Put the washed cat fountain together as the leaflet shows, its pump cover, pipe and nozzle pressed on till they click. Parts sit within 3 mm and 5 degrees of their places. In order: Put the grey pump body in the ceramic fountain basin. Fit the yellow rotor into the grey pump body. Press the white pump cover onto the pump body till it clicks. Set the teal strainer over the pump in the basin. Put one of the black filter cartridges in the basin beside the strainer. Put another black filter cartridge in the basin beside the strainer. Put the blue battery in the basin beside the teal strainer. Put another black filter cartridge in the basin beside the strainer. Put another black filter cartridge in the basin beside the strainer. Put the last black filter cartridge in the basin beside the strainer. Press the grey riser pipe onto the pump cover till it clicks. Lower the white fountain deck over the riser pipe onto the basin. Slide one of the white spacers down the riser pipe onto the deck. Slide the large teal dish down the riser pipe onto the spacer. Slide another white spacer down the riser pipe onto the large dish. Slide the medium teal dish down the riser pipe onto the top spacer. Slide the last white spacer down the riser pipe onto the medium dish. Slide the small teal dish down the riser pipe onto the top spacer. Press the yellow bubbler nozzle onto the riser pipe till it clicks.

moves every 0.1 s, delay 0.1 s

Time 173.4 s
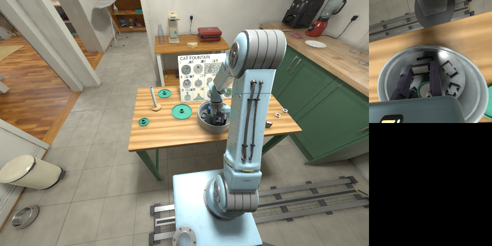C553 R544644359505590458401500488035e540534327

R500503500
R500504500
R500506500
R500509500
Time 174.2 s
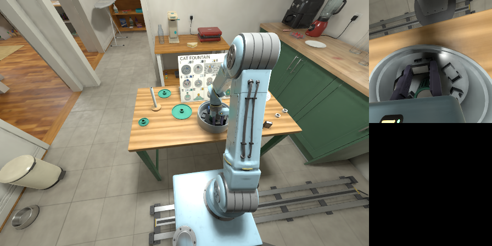C553 R544648359505590458401500488035e540536330

R500501500500500500510
R500501500500500500508
hold
hold
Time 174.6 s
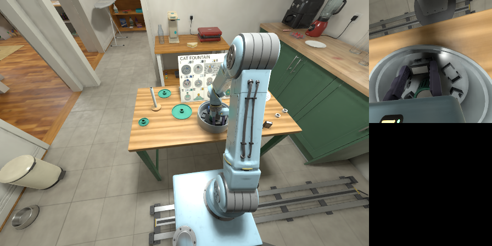C553 R543649359505590458401500488043e540537330

hold
hold
R499492500
R498483500
R500475500
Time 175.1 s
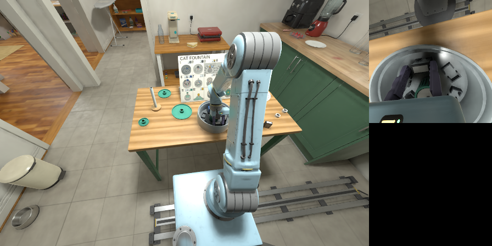C553 R543643359505590458401500488043e540535328

R506471500500501500500
R521474501500504500500
R537481503500507500504
R550490505500510500500
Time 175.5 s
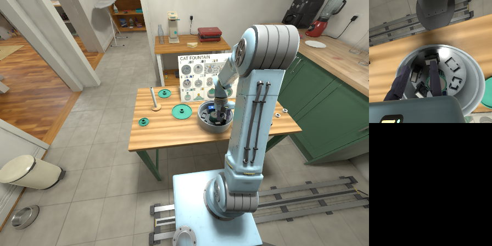C553 R555633360502591458400500496047e544530322

R556496504500511500500
R561500504500512501500
R561503505499512500500
R561504505500512500500
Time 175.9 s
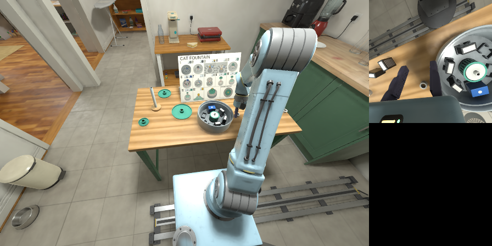C553 R581634362494590458401500514047e556534325

R561505505500512500500
R561505504500512500500
R557506504500511500500
R550506503500510500500
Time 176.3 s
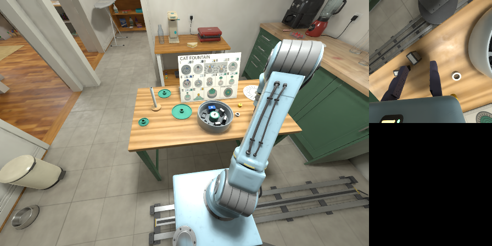C553 R604636363487590459404499529047e570542330

R544507503500508499500
R532509503500506499500
R520511502501504500500
R510512501
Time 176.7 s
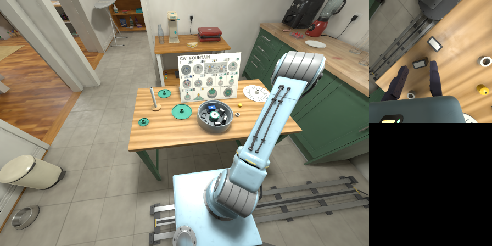C553 R619640364483591461408499538047e580550333

R503512500
hold
R499502500
hold
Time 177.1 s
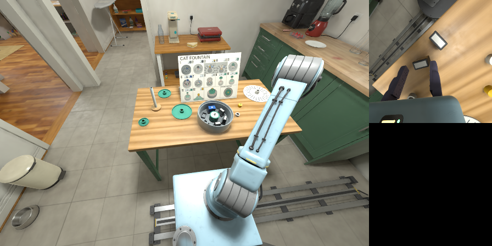C553 R620643364483591461408499538047e581551334

R500500501
hold
R500500500
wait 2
R501502498499497500500
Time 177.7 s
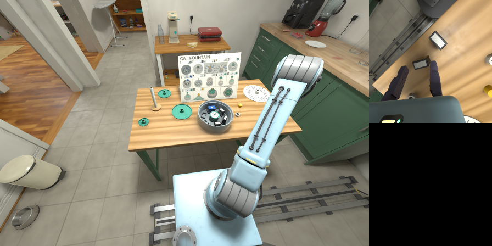C553 R620643364483591461408499538047e581551334

R501505497499494500500
R501511497500494500500
R502515497500495500500
R502515498
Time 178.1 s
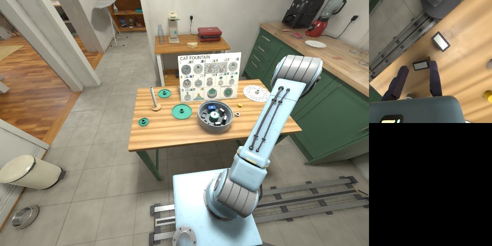C553 R621647363486590459405499530047e581553335

R501512500
R501506500
hold
hold
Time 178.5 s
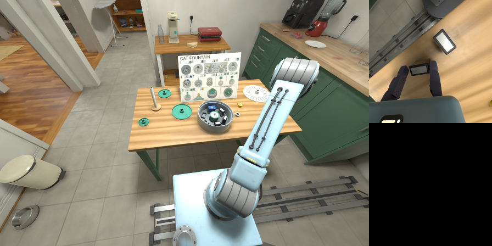C553 R621650363487590459405499530047e582554336

R500500500
R500500500500500499479
hold
R500500500
hold
